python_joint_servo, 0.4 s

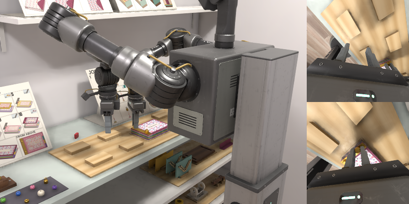R joints 98 0 -110 92 -69 7 -60, 490 -8 880, 0 1 -100, 88 -47 0, 17. L joints 120 25 -127 130 -56 7 -125, 415 201 951, 0 0 -100, 73 -68 0, 50. Torso joints 717. Base. Camera -556 946 1466, 66 -68 -32, -71 -70 1
right.servo_j([1.702, 0.000, -1.924, 1.600, -1.204, 0.121, -1.049])
right.gripper.move(0.017)
left.servo_j([2.093, 0.433, -2.217, 2.261, -0.970, 0.126, -2.182])
left.gripper.move(0.050)
torso.move(0.717)
base.move(0.000, 0.000, 0.000)

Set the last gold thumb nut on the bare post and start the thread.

right.servo_j([1.695, 0.004, -1.926, 1.600, -1.213, 0.119, -0.152])
right.gripper.move(0.013)
left.servo_j([2.093, 0.431, -2.216, 2.259, -0.970, 0.127, -2.181])
